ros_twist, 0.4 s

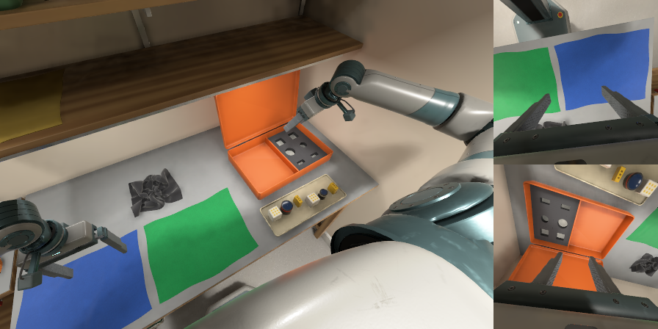R 554 -467 1065, 46 10 -88, -21 98 0, 66. L 438 268 959, 0 0 -100, 0 100 0, 128. Base. Head -28 52. Camera 121 -36 1573, 54 -29 -79, -47 -88 0

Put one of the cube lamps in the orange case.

right_twist: {linear: {x: 0.001, y: -0.001, z: -0.032}, angular: {x: 0.00, y: 0.00, z: 0.00}}
right_gripper: {position: 0.066}
left_twist: {linear: {x: 0.000, y: 0.000, z: 0.003}, angular: {x: 0.00, y: 0.00, z: 0.00}}
left_gripper: {position: 0.128}
cmd_vel: {linear: {x: 0.000, y: 0.000}, angular: {z: 0.000}}
head: {pan: 0.00, tilt: 0.00}
